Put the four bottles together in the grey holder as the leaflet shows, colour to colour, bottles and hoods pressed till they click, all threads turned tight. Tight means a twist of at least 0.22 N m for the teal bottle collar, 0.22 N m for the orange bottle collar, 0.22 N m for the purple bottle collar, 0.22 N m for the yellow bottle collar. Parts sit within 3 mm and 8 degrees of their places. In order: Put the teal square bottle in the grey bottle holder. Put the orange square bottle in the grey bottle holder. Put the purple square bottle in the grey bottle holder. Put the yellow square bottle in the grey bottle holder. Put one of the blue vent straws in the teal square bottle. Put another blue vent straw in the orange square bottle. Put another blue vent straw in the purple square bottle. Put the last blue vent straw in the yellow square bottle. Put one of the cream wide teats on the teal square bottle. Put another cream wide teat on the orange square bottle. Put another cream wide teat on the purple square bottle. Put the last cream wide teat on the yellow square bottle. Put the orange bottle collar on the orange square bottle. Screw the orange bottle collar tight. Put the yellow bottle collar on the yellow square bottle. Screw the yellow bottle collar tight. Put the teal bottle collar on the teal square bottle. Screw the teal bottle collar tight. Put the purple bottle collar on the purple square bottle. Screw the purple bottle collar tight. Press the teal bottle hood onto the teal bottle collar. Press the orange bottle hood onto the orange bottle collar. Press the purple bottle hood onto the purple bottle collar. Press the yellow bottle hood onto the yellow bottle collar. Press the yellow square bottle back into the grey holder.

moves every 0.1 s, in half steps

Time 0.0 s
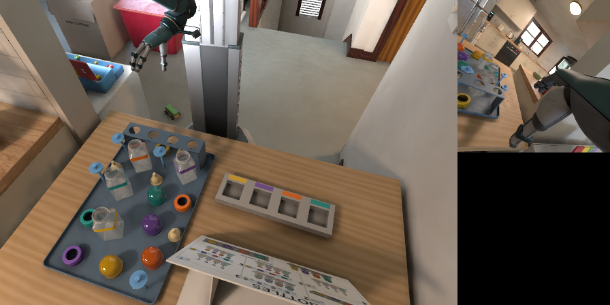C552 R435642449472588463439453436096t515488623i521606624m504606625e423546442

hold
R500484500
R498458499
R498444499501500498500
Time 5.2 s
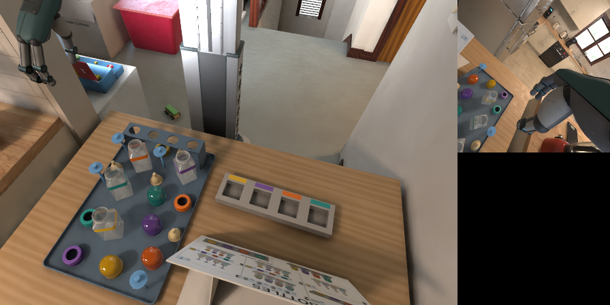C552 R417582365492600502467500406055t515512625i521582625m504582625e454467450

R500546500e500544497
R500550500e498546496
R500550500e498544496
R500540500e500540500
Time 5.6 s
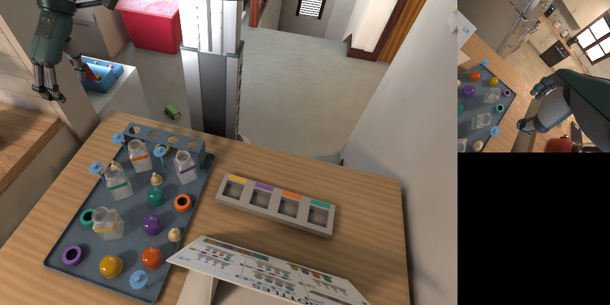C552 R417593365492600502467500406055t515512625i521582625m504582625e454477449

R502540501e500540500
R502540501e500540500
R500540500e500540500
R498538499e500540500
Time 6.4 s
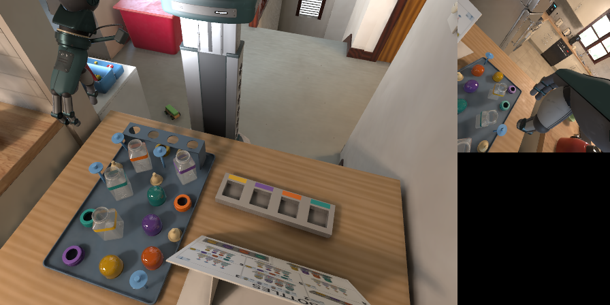C552 R417610365492600502467500406055t515512625i521582625m504582625e454495449

R500540500e500540500
R500540500e500540500
R500538500e502540501
R500540500e500540500
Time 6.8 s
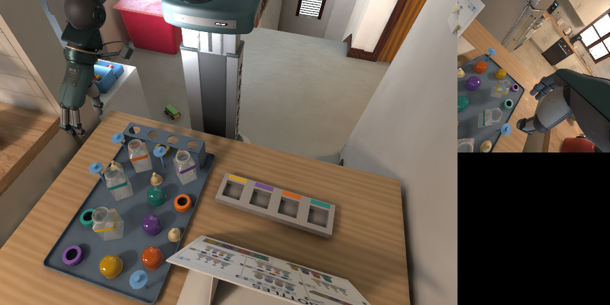C552 R417619365492600502467500406055t515512625i521582625m504582625e454504449

R500540500e500540500
R500540500e500540500
R500540500e500540500
R500538500e502540501
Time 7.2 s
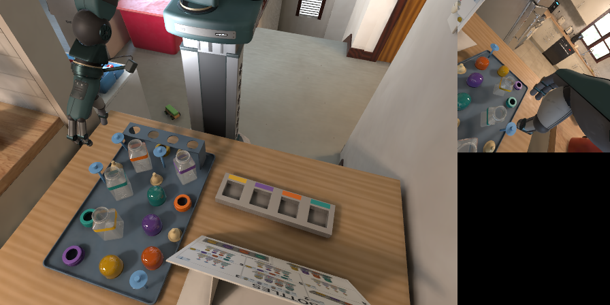C552 R417628365492600502467500406055t515512625i521582625m504582625e454513449

R500540500e500540500
R500540500e500540500
R499540502e500540500
R499540502e500540500
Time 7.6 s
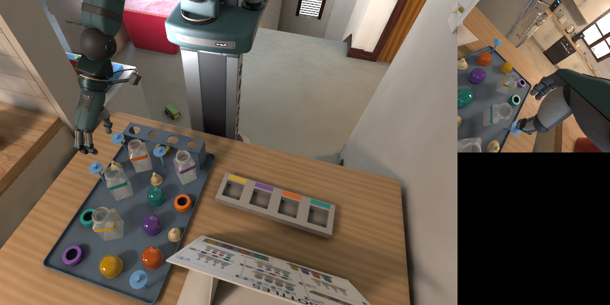C552 R417637365492600502467500406055t515512625i521582625m504582625e454522449

R500536500e502538501
R500528500e504536505
R500520500e503528507
R500510500
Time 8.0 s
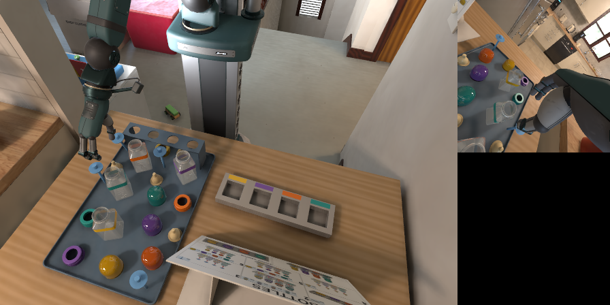C552 R417643365492600502467500406055t515512625i521582625m504582625e454529450

hold
hold
hold
hold
R498518486
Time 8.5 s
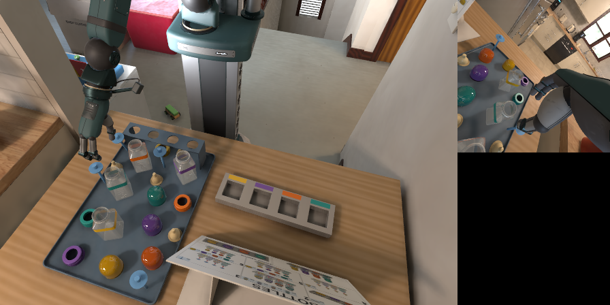C552 R417643365492600502467500406055t515512625i521582625m504582625e454529450

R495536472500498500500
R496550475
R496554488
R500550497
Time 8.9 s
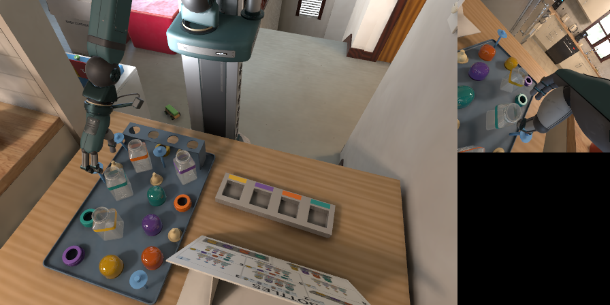C552 R416653360492600503468500405055t515512625i521582625m504582625e451535442

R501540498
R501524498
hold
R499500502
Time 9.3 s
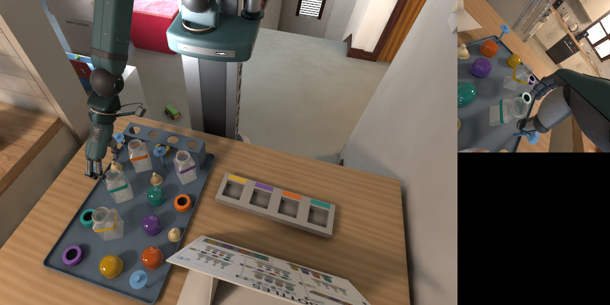C552 R416658360492600502468500405055t515512625i521582625m504582625e450538439

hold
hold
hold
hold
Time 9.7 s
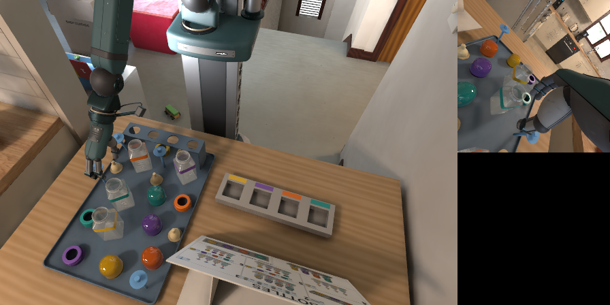C552 R416658360492600502468500405055t515512625i521582625m504582625e450538439

hold
hold
hold
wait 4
R507500480500498500500
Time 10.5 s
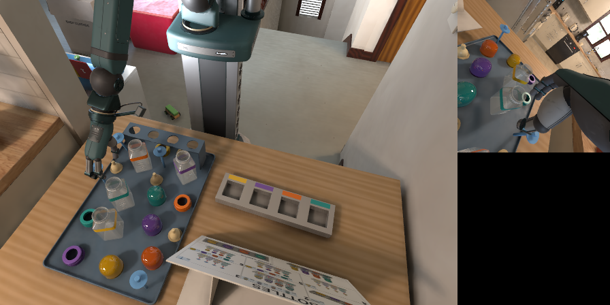C552 R416658360492600502468500405055t515512625i521582625m504582625e450538439

R512498462500494500500
R514500459500494500500
R512498465500496500500
R507498480
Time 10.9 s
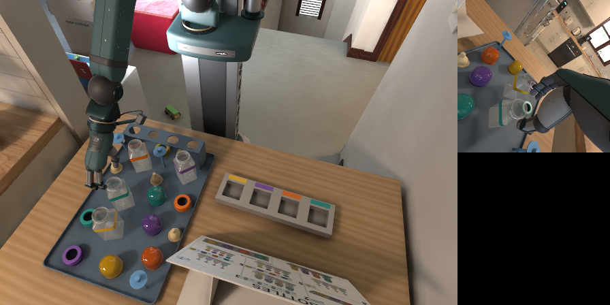C552 R419658352492600502472500404055t515512625i521582625m504582625e451541436

hold
hold
hold
R501522498
R503542500t500505500i500495500m500495500
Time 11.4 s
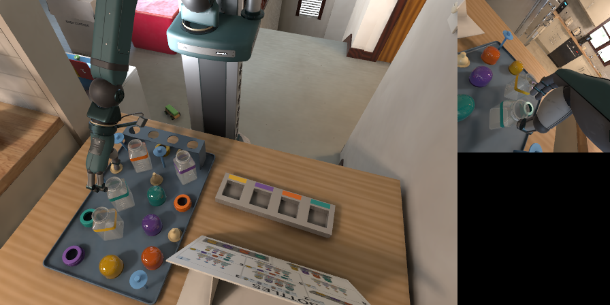C552 R419661351493600502472500404055t515512625i521582625m504582625e450543434

R501548498
R501538498500500500500t500505500i500495500m500495500
R500522500t500504500i500495500m500495500
Rt500504500i500495500m500495500
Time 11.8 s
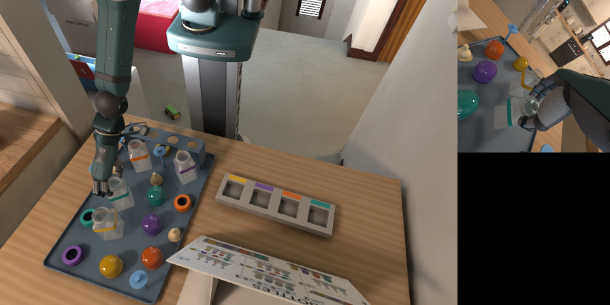C552 R419668351493600502472500404042t515518625i521575625m504575625e449547431

Rt500504500i500495500m500495500
Rt500504500i500495500m500495500
Rt500499500i500500499m500495500
Rt500504499i500498499m500499499
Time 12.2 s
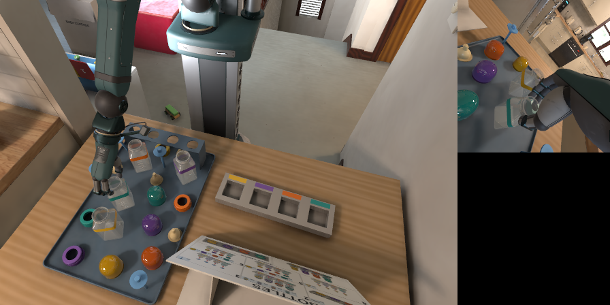C552 R419668351493600502472500404039t515518625i521572625m504570626e449547431

Rt500509498i500496499m500499499
R500502500498506496500m500500499
R497502500497514491500t500507499m500498499
R496500502496518488500t500505499
